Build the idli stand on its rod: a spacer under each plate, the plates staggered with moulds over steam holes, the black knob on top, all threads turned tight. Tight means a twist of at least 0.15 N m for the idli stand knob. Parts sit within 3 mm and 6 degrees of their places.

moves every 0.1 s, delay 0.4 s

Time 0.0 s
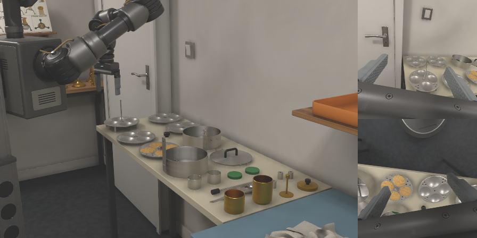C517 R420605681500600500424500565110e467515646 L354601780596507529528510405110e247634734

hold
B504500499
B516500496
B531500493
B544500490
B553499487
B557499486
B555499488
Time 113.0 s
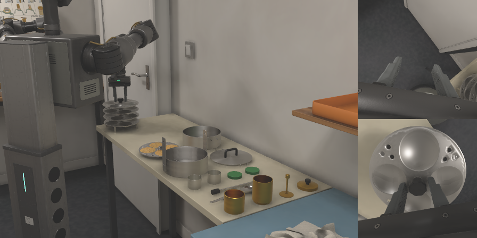C517 R419639781500600500400500493041e458547739 L342607834515591539593500464060e273546798

R500500500500444500500
R500500500500444500500e491485498
R500500500500445500500e493489498
R500500500500445500500
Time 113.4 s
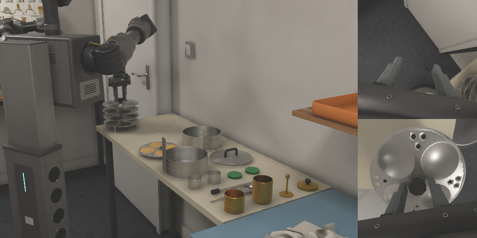C517 R419638781500600500435500424041e455541738 L342607834515591539593500464060e273546798

R500500500500445500500e500500500
R500499500500444500500
R501500500500444500500e501500500
R500500500501445500500e504503500
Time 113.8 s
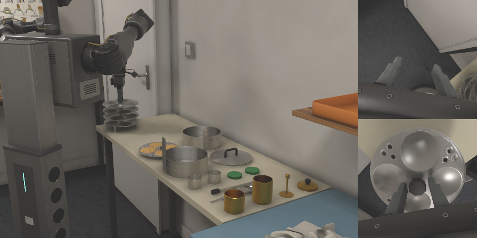C517 R419638781500600500513500401041e452536738 L342607834515591539593500464060e273546798

R500500499500444500500e502502500
R500500499500444500500e500500500
R500500500500444500500e500500500
R500500500500445500500
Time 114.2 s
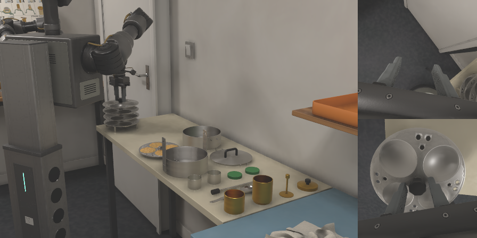C517 R419638781500600500582500442041e451535738 L342607834515591539593500464060e273546798

R500500500500444500500e500498499
R500499500500444500500e504503500
R501500500500445500500
R501500500500445500500e500500500
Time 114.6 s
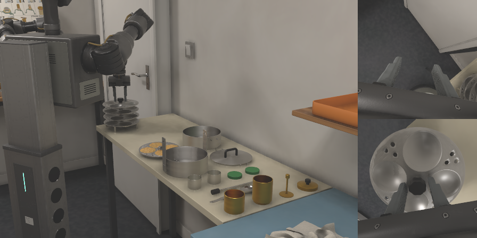C517 R419638781500600500598500521041e452536738 L342607834515591539593500464060e273546798

R500500499500444500500e501501500
R500500500500444500500e501501500
R500500500500445500500e500500500
R500500500500454500500e500500500
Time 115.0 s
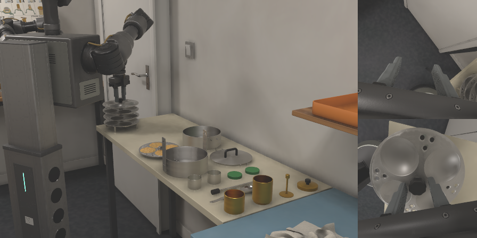C517 R419638781500600500550500587041e451535738 L342607834515591539593500464060e273546798

R500500500500464500500
R500500500500479500500
hold
hold
